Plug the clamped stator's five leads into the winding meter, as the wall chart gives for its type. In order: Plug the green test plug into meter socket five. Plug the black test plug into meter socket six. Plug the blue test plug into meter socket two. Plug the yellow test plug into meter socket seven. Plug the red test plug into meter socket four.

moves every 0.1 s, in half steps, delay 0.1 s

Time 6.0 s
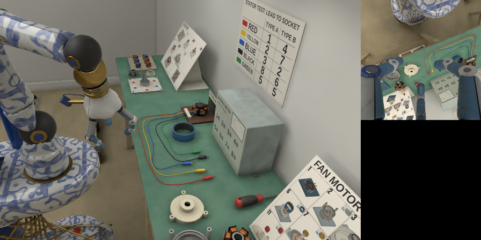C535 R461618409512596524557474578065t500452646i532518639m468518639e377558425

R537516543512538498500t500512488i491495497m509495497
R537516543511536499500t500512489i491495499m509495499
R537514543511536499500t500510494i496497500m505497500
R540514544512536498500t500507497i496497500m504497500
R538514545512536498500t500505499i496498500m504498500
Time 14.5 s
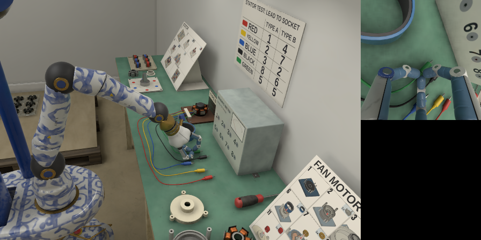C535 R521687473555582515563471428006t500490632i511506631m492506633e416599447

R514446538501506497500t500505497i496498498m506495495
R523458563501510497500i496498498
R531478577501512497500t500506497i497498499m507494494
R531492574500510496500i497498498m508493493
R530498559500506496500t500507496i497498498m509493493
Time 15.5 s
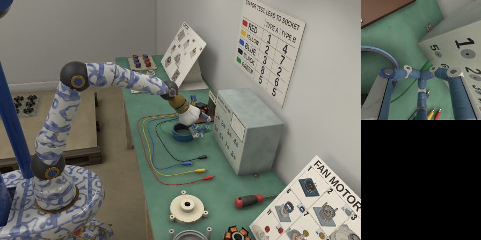C535 R532677493559580510554470422001t500491632i507503629m493507633e422603458

hold
hold
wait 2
R502498499
R505498502502502499500
R510498501502506499500
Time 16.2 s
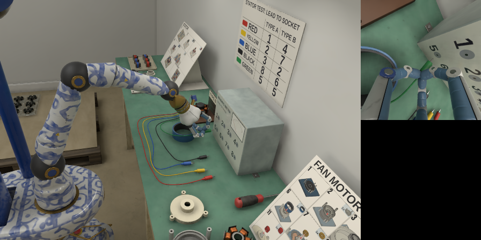C535 R532677493559580510554470422001t500491632i506503629m494507633e423603458

R511498503502506499500
R510500501500504500500
R508500502
R508500502
R508500502
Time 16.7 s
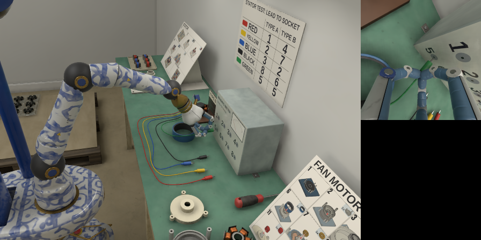C535 R535677494560580509551471419001t500491632i506503629m494507633e424604460

R510500501
R511500503
R511500503
R513500502t500511492i492496494m514489487
R515498503t500513491i490495492m516488485
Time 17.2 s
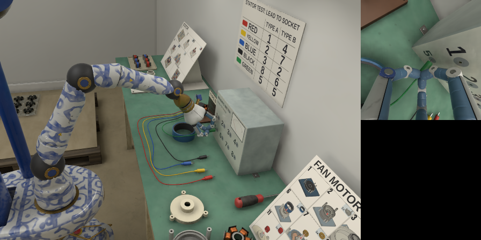C535 R537677494559580509551471419001t500491632i506503629m493507633e426605460

R514498504t500514490i489494491m517487483
R516500505
R518500504
R516500505
hold
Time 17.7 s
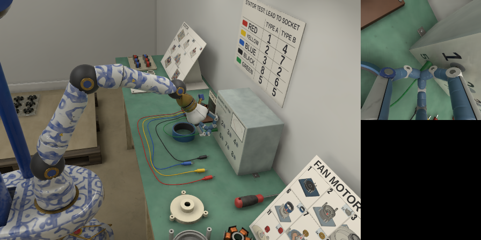C535 R539677495559580509552471419000t500491632i506503628m493506633e428606461

R510500501
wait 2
R502500499
R496500497
R496500497
Rt500513491i490495493m516488485
Rt500514490i489494491m517487484
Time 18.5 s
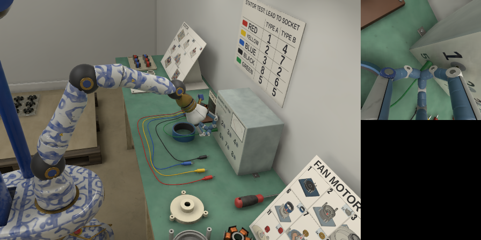C535 R539677495560580509551471419000t500492633i506503629m494507633e428606461

Rt500514489i488494490m518487482
Rt500514489m518487482
Rt500509492i493496494m512490487
Rt500499497i501501500m501496495
Rt500492500i507505503m493501499
Rt500491500i508505503m491501499
Rt500492501i507505503m491502500
Rt500497501i505503503m496502501
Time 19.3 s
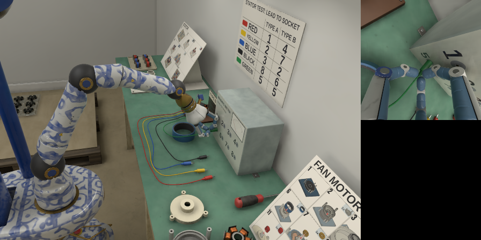C535 R538677495560580509551471419013t500484633i511507631m488507632e428606461

Ri504502503
Rt500501500
hold
hold
R486488496
R473476488i500500499
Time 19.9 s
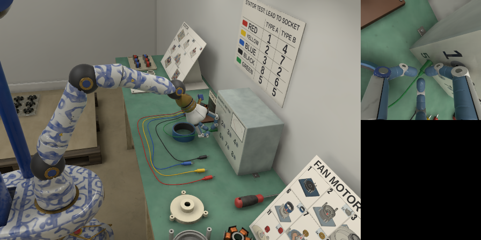C535 R538677495560580509551471419019t500483633i516509633m485509633e428606461

R462472459500492500500i499499499
R460484431499484503500
R461500407499480503500
R465516403498478505500
R472526411498480505500
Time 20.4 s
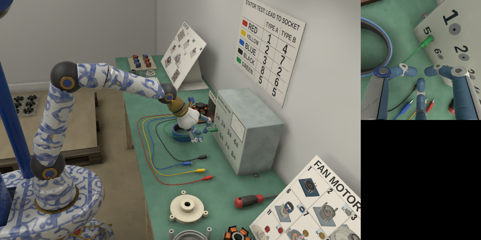C535 R529673479558580515560470426018t500483633i515508633m485509633e418600450

R480530429497482504500
R486528453499488503500
R490518469499492503500
R495510482
R497506490
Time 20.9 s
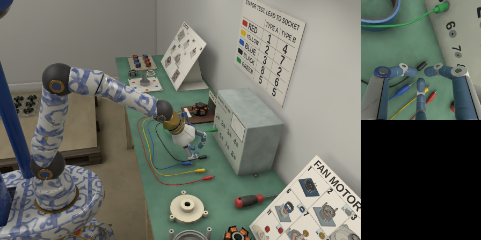C535 R524680465554582521570471434018t500483633i515508633m485509633e415598443

hold
hold
hold
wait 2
R509514500500494500500
R517528498500488500500
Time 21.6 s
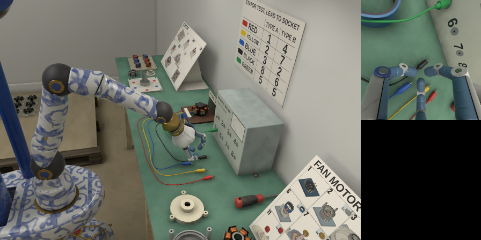C535 R524680465553582521570471435018t500483633i515508633m485509633e416598442

R520534498500488500500
R514532501500492500500
R508524502500496500500
R503516501
hold
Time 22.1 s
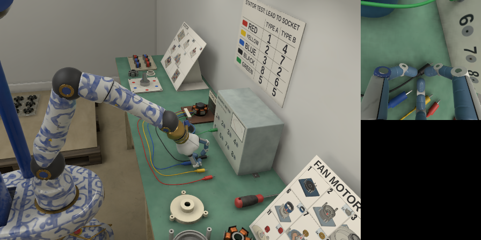C535 R528688465551582525575471440018t500483633i515508633m485509633e423600441

hold
Rm500499500
R500502500
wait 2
Rt500505500i495498500m504497500
hold
Rm504497500
Rt500504500i501500500m505497500
Rt500499500m505497500
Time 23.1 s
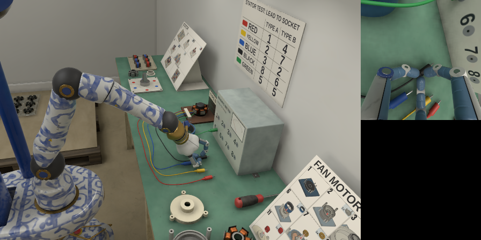C535 R528688465552582525575471440010t500488633i512508633m489506633e423601441

Rt500501499i497497498m503498498
Rt500502497i493496496m504497495
Rt500503498m503498496
R500494500i494498497
R500482500i496499499
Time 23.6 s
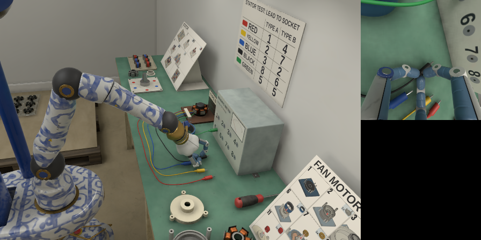C535 R528688465552582525575471440008t500488632i511507631m491505632e423601441

R505466513502506499500t500503498i498499500m504497497
R515458535501520497500t500504498i497498499m505496496
R524458556503530496500i497497498m505495496
R529464562502534495500t500505497i496497498m506495495
R528474551502528495500t500505497i496498498m507495495
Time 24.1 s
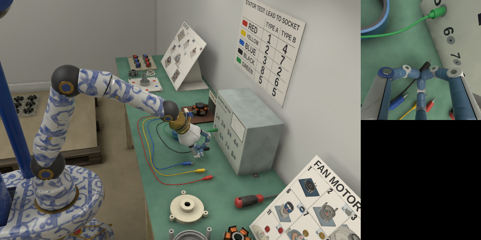C535 R530680471555581519567471431003t500490632i507504630m492506632e421600446

R524486532501516497500t500506496i496498498m508494494
R519494515t500507496i496498497m509494493
R515498506500502500500i495497497m510493493
R508498502t500508495i494497496m511493492
Ri493496496m511492491
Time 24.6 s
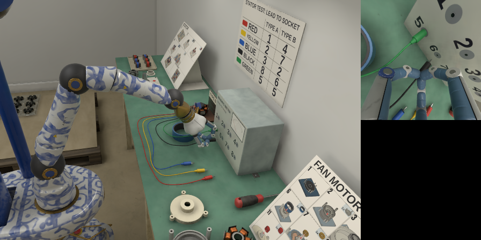C535 R536677479559580512556471423001t500490632i506503629m492506632e424602453

Rt500509494i492496495m512491490
hold
hold
hold
Rt500510493i492495494m513491489
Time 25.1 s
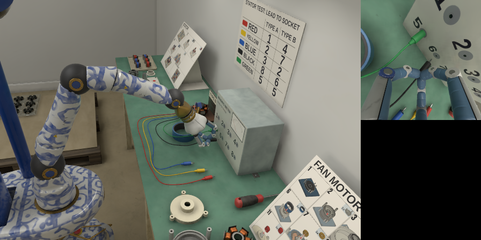C535 R537677479559580512556471422001t500491633i505503630m492506633e424602453

hold
hold
hold
R503500501502502495500
R505498502501504490500
R505498504503502489500
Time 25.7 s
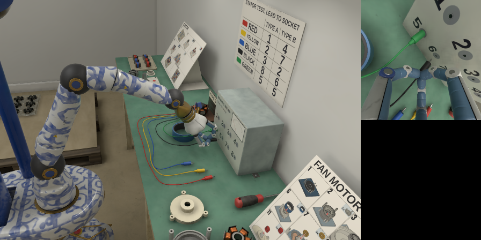C535 R537677479560579512555470422001t500491633i505503630m492506633e424602453

R505498504503502489500
R507498501
R507498501
R507500501
R508500502
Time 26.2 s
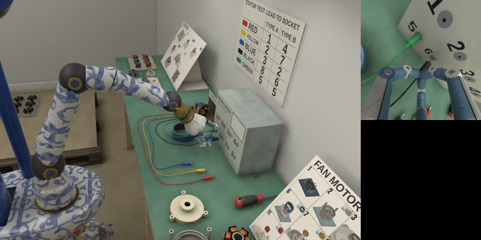C535 R539676479565575512552468421001t500491633i505503630m492506633e423602454

R511500503
R511500503
R511498503
R514498504t500512492i490494492m515490487
R515500503t500513491i489494491m516489485
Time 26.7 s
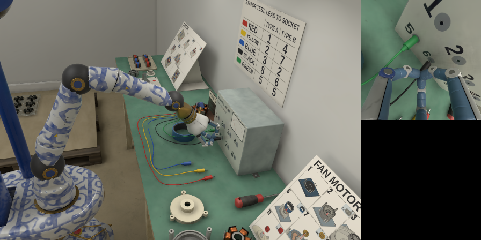C535 R541676480565575512552468421001t500491633i505503630m492506633e425603454

R515500503t500514490i487493489m518488483
R515500503
R516500505
R515500503
hold
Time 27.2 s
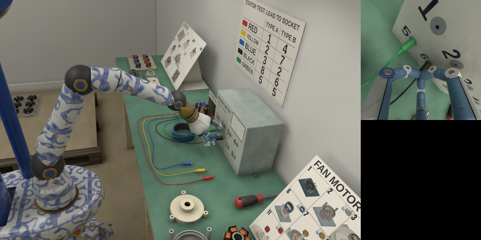C535 R543676481565575512552468421001t500490633i505503629m492506633e427604455

hold
R502500499
R495500498
hold
Rt500513491i489493491m517489485
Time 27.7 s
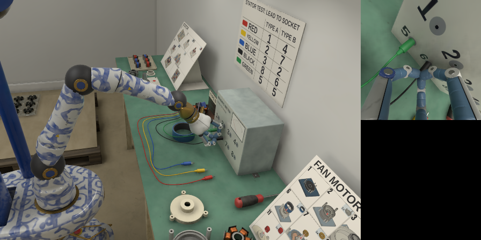C535 R543676481565575513552468421000t500491633i505503630m492506634e427604455

Rt500512491i490494492m515489486
Rt500511492i491495493m514490488
hold
Rt500506494i495497496m509493491
Rt500499497i503502500m500498496
Rt500493499i509505502m494502498
Rt500492500i509505503m493502499
Rm492503501
Rt500497501m496502501
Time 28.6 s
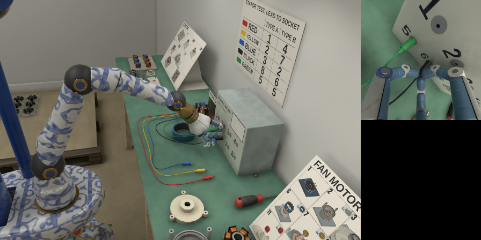C535 R542677480565575512552468421011t500486632i511506631m489507632e426604455

hold
Rt500501500m501500500
Rt500501500
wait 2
R486486496
R472476490
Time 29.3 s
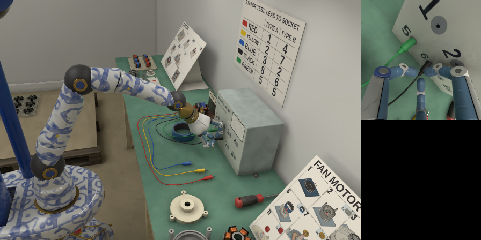C535 R542676480565575512552468421017t500484633i514508633m486508632e426604455

R453478476499500503500
R437492459498502505500
R425506445498502508500
R423516442498502508500
R422522440497502511500
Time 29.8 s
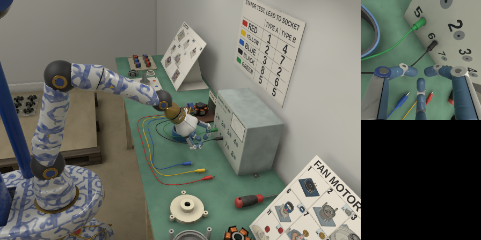C535 R527674471563577511552469421017t500484633i514508633m486508632e415598449

R423522439497502511500
R435520447499500510500
R447518458498500508500
R463514470
R478508480498502505500
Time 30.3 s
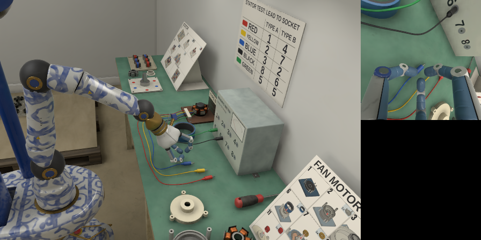C535 R510679458558581509554471421017t500484633i514508633m486508632e401595441

R487504489
R493502495
hold
hold
R500500500
hold
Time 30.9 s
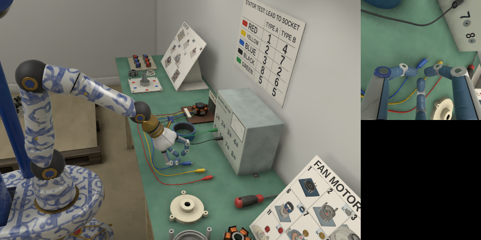C535 R508680456557582508553471420017t500484633i514508633m486508632e399595439

hold
R510514497500498500500
R519528497500496500500
R520536498500494500500
R513534500
R509526500
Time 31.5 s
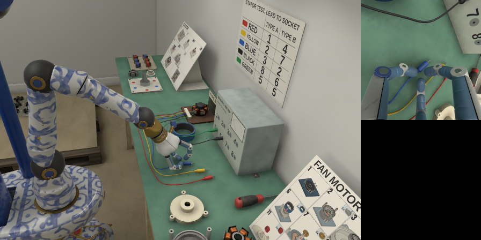C535 R511686455556582510556472422017t500484633i514508633m486508632e404595441

R504516500
hold
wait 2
Rt500505500i495498500m504497500
hold
Rt500505500i499500500m504497500
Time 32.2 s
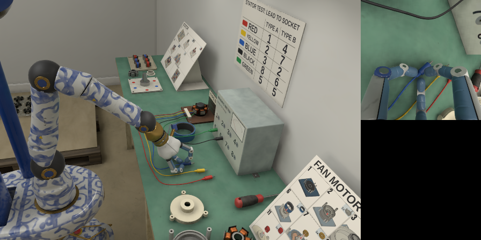C535 R512688455556582511556472422015t500485633i514508633m487508632e407596442

Rt500499500m504497500
Rm504498500
Rt500499500m504498500
Rt500503499i497497498m503499498
Rt500505497i494497496m504498496
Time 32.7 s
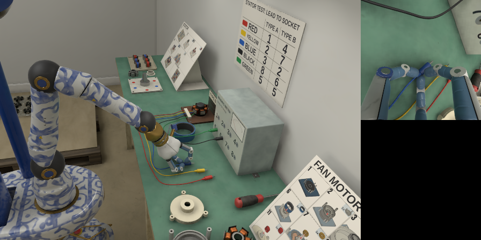C535 R512688455556582510556471422010t500487633i514508633m492505633e406596442

R501494502
R501480502t500503498i496498498m504497496
R510462510t500503498m505496496
R526448527501500497500t500503498m505495495
R543442545t500504498m506495495
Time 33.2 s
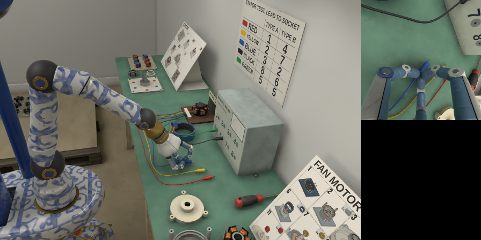C535 R513684456556582510556471422006t500489632i510506630m492505632e405596442

R551442556501498497500t500505497i496497498m507495495
R556442561501498497500i495497497m507495494
R558440560t500506496i494496496m508494493
R556446556503500496500t500507496i495497497m508493493
R550454550m509493493
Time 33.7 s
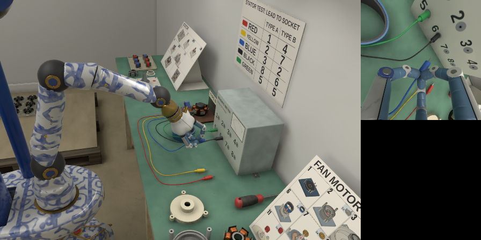C535 R525669470558581511556471422002t500489632i507504629m493506632e412598447

R541466537500498496500t500508496i495498497m510492492
R533482523t500508495i494497496m511492491
R524494510t500509494i493497495m512491490
R515498503t500509494i492496495
R507498501
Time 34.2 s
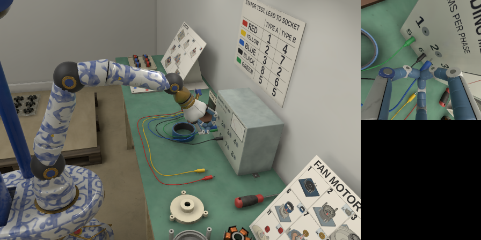C535 R535662479559580512556470423001t500490632i506503629m493506633e420601452

hold
Rm513490489
hold
hold
hold
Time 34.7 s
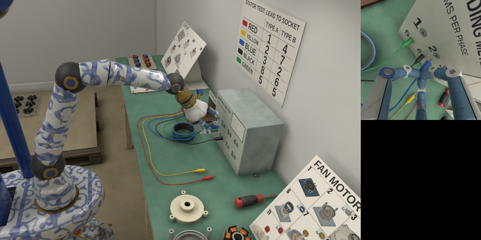C535 R536662479559580512556470423001t500490633i506503629m493506633e421601452

R503500501502502499500
R506500503503508496500
R511500503503510494500
R508498502502508495500
R508498502
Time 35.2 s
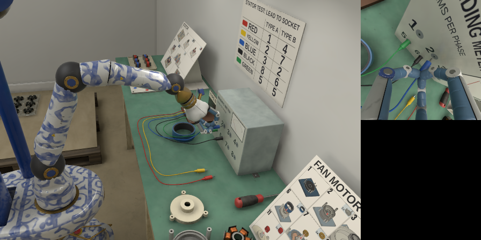C535 R538662479562578510551470419001t500490633i506503629m493506633e421601453

R508500502
R510502501
R510498501
R510498501
R511500503
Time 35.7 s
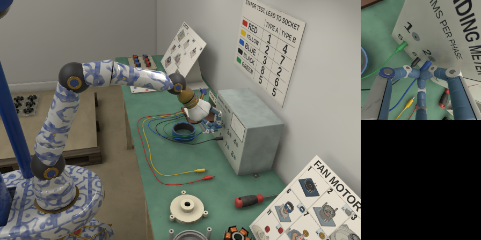C535 R540662480562578510550470419001t500490633i506503629m493506633e423602454

R514500504t500511492i491496493m515490487
R516500505t500513491i489495492m516489485
R514500504t500514490i488494490m518488483
R516500505
R516500505
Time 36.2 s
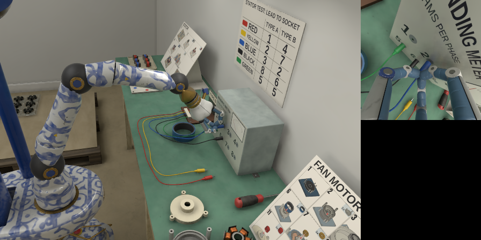C535 R542662480562578510550470419001t500490633i506503629m493506633e425603455

R515502506i488494490
hold
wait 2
R503500501
R495500498
hold
